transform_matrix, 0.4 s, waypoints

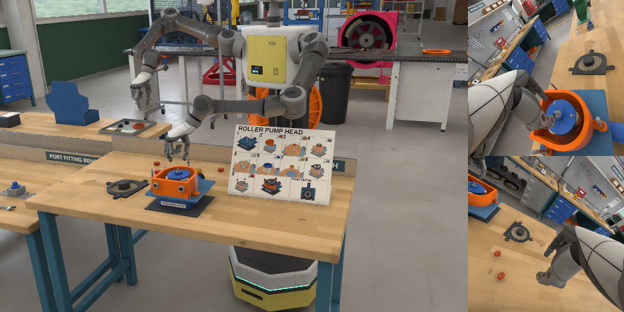R 485 -476 1159, 0 0 -100, 100 1 0, 23, tips 14 23 134, 17 79 135, 7 46 80, -11 44 71. L 735 -33 1050, 1 -2 -100, -79 61 -2, 22, tips 14 -25 134, 17 -78 135, 7 -47 80, -11 -44 71. Base. Camera 1857 1050 1638, -76 -55 -35, -58 82 -2
right matrix: -0.006 1.000 -0.003 0.485 1.000 0.006 0.000 -0.476 0.000 -0.003 -1.000 1.159; gripper: 0.023; thumb: 0.014 0.023 0.134; index: 0.017 0.079 0.135; middle: 0.007 0.046 0.080; ring: -0.011 0.044 0.071
left matrix: -0.611 -0.792 0.007 0.735 -0.792 0.611 -0.016 -0.033 0.009 -0.015 -1.000 1.050; gripper: 0.022; thumb: 0.014 -0.025 0.134; index: 0.017 -0.078 0.135; middle: 0.007 -0.047 0.080; ring: -0.011 -0.044 0.071
base: 0.000 0.000 0.000

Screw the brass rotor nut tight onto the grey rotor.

right matrix: 0.002 1.000 -0.004 0.485 1.000 -0.002 -0.001 -0.475 -0.001 -0.004 -1.000 1.160; gripper: 0.022; index: 0.016 0.078 0.135; middle: 0.006 0.047 0.080; ring: -0.011 0.043 0.072
left matrix: -0.611 -0.792 0.004 0.736 -0.792 0.611 -0.016 -0.033 0.010 -0.013 -1.000 1.056; gripper: 0.024; thumb: 0.014 -0.023 0.135; index: 0.017 -0.079 0.135; middle: 0.007 -0.047 0.081; ring: -0.011 -0.044 0.072
